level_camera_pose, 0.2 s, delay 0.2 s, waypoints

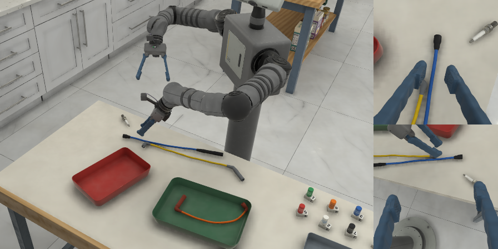R -100 978 1598, -3 67 -75, -100 5 8, 124. L -127 1098 1368, -53 84 13, 24 0 97, 32. Camera 1167, 3 61 79, 100 -6 0
R475745650497567425400505508124 L468775592447584513524500597032

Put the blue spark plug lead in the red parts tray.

L467776593447584513524500597032
